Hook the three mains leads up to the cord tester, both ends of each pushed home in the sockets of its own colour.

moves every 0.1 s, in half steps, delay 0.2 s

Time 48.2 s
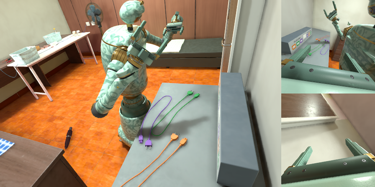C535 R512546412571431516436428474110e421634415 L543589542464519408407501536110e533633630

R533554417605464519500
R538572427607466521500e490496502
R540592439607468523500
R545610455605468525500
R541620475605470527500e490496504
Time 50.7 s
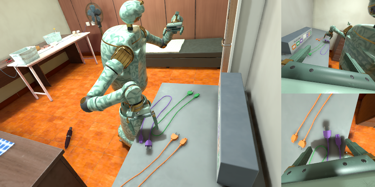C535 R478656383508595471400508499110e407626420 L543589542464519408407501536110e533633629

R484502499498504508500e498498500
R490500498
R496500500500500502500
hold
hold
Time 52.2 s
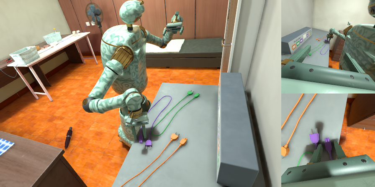C535 R471666382498595470400498501038e407633426 L543589542464519408407501536110e533633629

R500510502
hold
R500504500502500500462
hold
hold
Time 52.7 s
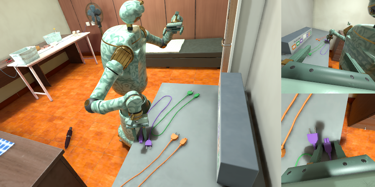C535 R471669383498595470400498501038e408635427 L543589542464519408407501536110e533633629

hold
hold
hold
R504482500500496500500
R512458500500490500500
R532440497500482500500
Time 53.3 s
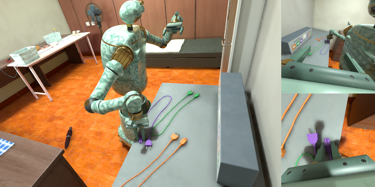C535 R471668383498596471400498500019e408634426 L543589542464519408407501536110e533633629

R554436494500474500500e530458437
R576446492502468500500e548464432
R588460489502464498500
R594472489500462498500
R598482489500462498500
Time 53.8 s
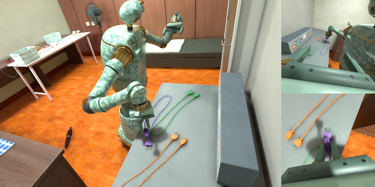C535 R485654381505596472403498478019e417623410 L543589542464519408407501536110e533633630

R600490489500462498500
R600494491502462498500e571468458
R600498491502462498500e569460462
R598502491500464498500
R586504491500468498500
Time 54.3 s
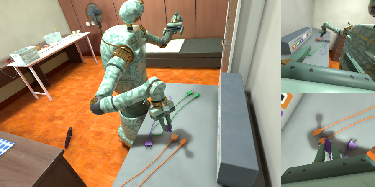C535 R512650377514596477416499445019e436612396 L543589542464519408407501536110e533633630

R572504494500472498500
R562504490502474498500e562340484
R570506484500472498500
R590512487500466498500
R590514487502464496500
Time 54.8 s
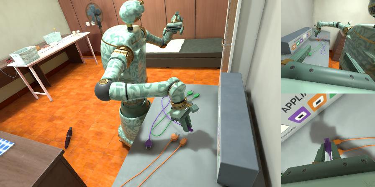C535 R533651374519596481435498424019e456577391 L543589542464519409407501536110e533633629

R576514488502468496500
R552508490500474498500
R532506493498480498500
R516504495500488498500
R506502498500494500500
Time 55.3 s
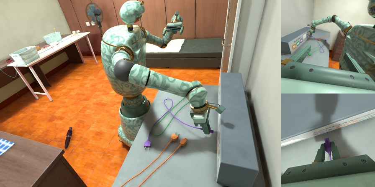C535 R553655371524596488459499409019e475573394 L543589542464519408407501536110e533633629

R500500500500496500500
hold
hold
hold
hold
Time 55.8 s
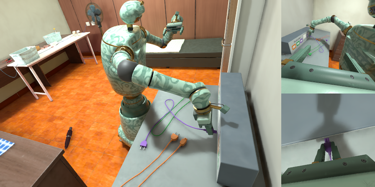C535 R554655371525596490464499407019e476574394 L543589542464519408407501536110e533633629

hold
R500496502
R502494502
R502494500498498502500
R506496498
R510498496500500500500
R514498494
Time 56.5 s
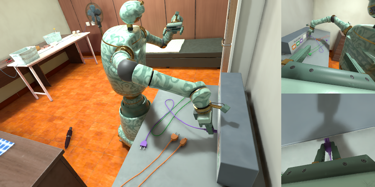C535 R555654371524596489464498407019e477573394 L543589542464519408407501536110e533633629

R516500493
R514498494
hold
hold
R508496496498500496500
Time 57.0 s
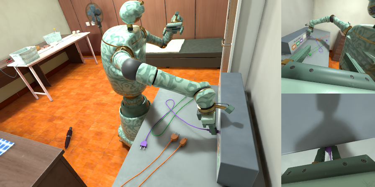C535 R558655370523597490464499407019e481574395 L543589542464519408407501536110e533633629

R514498494498500494500
R516500491498502492500
R516498491496502492500
hold
R508498494
R498498498500500502500
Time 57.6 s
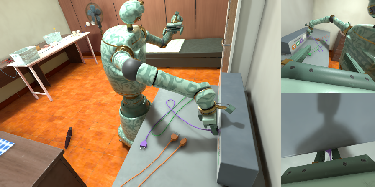C535 R559655369527596489464499407019e481574395 L543589542464519408407501537110e533633629

R490496502502500506500
R490496502
R490498504
R492498504500500502500
R492498502
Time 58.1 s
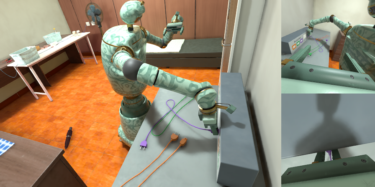C535 R559655369525596489464499407019e481574395 L544590541464519408407501536110e533633629

hold
R492498502500500502515
hold
hold
hold
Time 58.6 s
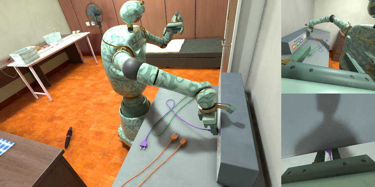C535 R559655370524597489464498407034e481573395 L544589542464519408407501536110e533633629

R498496500
R494476502500496500500
R486456504500490498500
R480448505500482496500
R476448505500474496500
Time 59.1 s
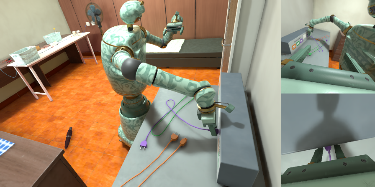C535 R557651370524597490466499406034e477572394 L543589542464519409407501537110e533633629

R470452505500470496500
R464456505500468496500
R458462503500466494500
R452472502500464494500
R446486502500464496500
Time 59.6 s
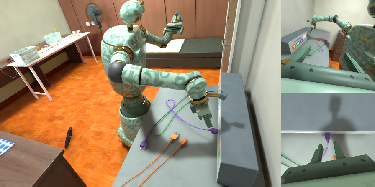C535 R549638371530595497492499400034e461575391 L543589542464519408407501537110e533633629

R444498502502466496500
R446510500502466496500
R448522500502466496500
R452532500502466496500e464556505
R458538497502466496500e474542507
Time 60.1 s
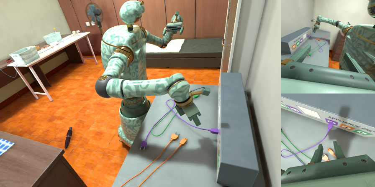C535 R535637371534594508525499403034e446592390 L543589542464519408407501537110e533633629

R462544497502466496500e480532507
R470548499502468496500
R478552501502468496500
R484552499502470496500
R490544498502476498500
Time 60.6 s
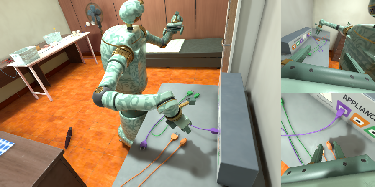C535 R525649371533592521555500416034e442601392 L543589542464519408407501536110e533633630

R496532500502482498500
R498518500502488500500
R498510500500494500500
hold
hold
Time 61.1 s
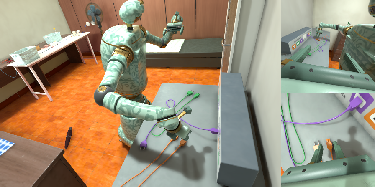C535 R523658371529591529569501428034e444597391 L543589542464519408407501536110e533633630

hold
R498520498
R498538494
R498538494
R498532496498500500500e522466497
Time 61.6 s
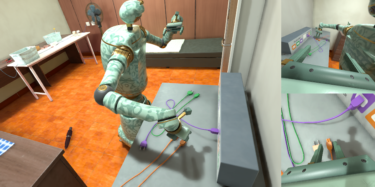C535 R522662371530591529569500428034e446594391 L543589542464519408407501536110e533633630

R498522498e518482499
R502512500e512492502
hold
hold
R500500500
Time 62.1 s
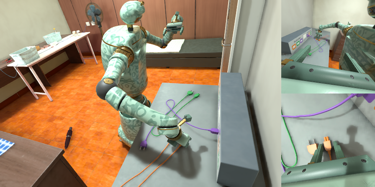C535 R522668370529591528570500428034e450589390 L543589542464519408407501536110e534633629

R500500500500500500465
hold
hold
R498500500
hold
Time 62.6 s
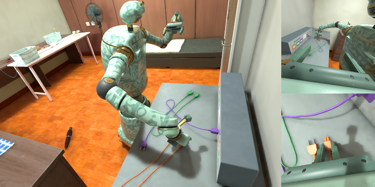C535 R522668370530591528570500428019e450589390 L543589542464519408407501536110e534633629

hold
R502486500500504500500
R504474498500510500500
R510470496500518500500e478532503
R512470492500526500500e474546503
R516476487500532500500e482534505
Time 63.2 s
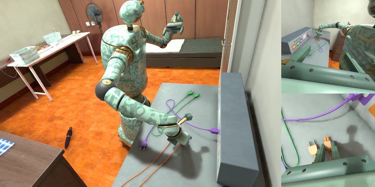C535 R524664369532591526564500423019e446593390 L543589542464519408407501537110e533633629

R518480485500534500500e490514502
R522480485500534500500e498504502
R520482485500534500500e502494498
R524484485500534500500e504486500
R524488485500532500500e510482498
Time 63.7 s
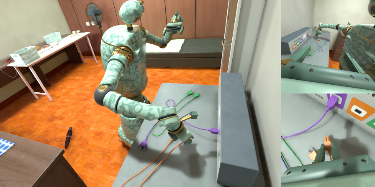C535 R529658365538591514536500407019e444596391 L543589542464519408407501536110e533633629

R523486483500534498500e514478496
R523490483500534500500e516472497
R524492485500534500500e522466497
R526494485500534500500e526462497
R525494483500534500500e532458497
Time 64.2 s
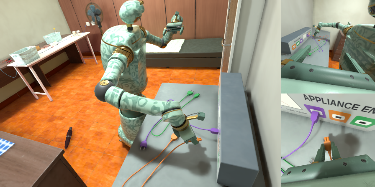C535 R535656361541591501504499400019e449589390 L543589542464519408407501536110e533633629

R523494483500534500500
R523496483500534500500
R523498483500532500500
R524498485500524500500
R522500489500518500500
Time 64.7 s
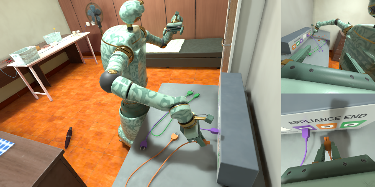C535 R543655356539591488472499404019e459579390 L543589542464519408407501536110e533633629

R514502494500512500500
R504500498498506500500
hold
R500498500500500500500
hold
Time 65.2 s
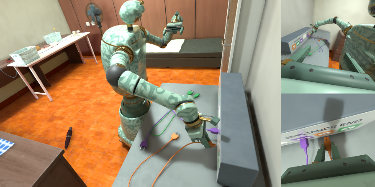C535 R546655354538591483463498407019e464575391 L543589542464519408407501536110e533633629

hold
R506496500
R514494500500498500500
R516496497
R514500496
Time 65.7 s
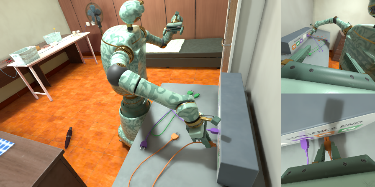C535 R548654354538591484464499407019e466575392 L543589542464519408407501536110e533633629

R516498493
R518500491
R514500494
hold
hold
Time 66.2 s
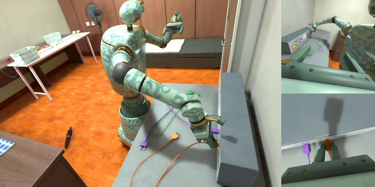C535 R551654353538591485464499407019e471575392 L543589542464519408407501537110e533633629

hold
R514500494498502496500
R522500489496502492500
R524500489496500492500
R524500489
hold
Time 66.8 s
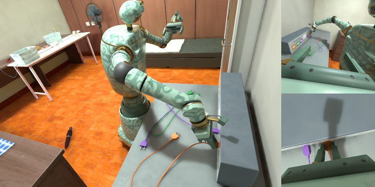C535 R552654353539591484464499407019e472576392 L543589542464519408407501537110e533633629

R520500489
R508500494500500498500
R496498500500500502500
R494500502500500502500
hold
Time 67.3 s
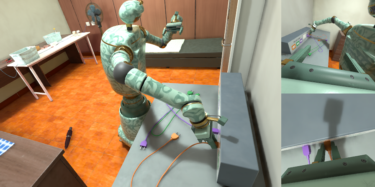C535 R552654353538591484464499407019e472575392 L543589542464519408407501536110e533633630

hold
R498500502500500502515
hold
hold
hold
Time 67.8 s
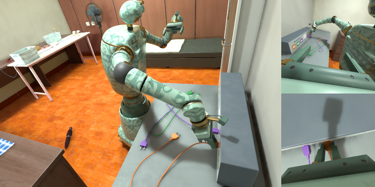C535 R552654353537591484464498407034e472575392 L543589542464519408407501536110e533633629

R494488502502502500500
R484468507502504500500
R470456511500512500500
R458458513500522500500
R450468516500528500515
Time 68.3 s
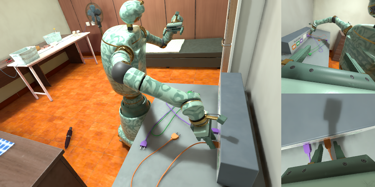C535 R549650354536592483461499408034e466572392 L543589542464519409407501537110e533633629

R447476518500532502500
R441482518502534502500
R439486518502534502500
R437492518500534502500
R435496518500536502500
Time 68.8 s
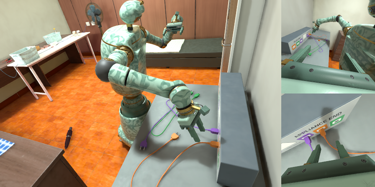C535 R535642358531591474436499423049e452566394 L543589542464519409407501537110e533633629

R434498516502536502500
R434502516502534502500
R436504516500534502500
R436504516500536502500
R436506516502534502500
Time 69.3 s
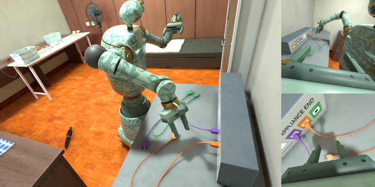C535 R517642363520591465415499448049e448551400 L543589542464519409407501537110e533633629

R436510516502534500500
R438512516500534502500
R440512516500534502500
R438514516502536502500
R438518516502536500500
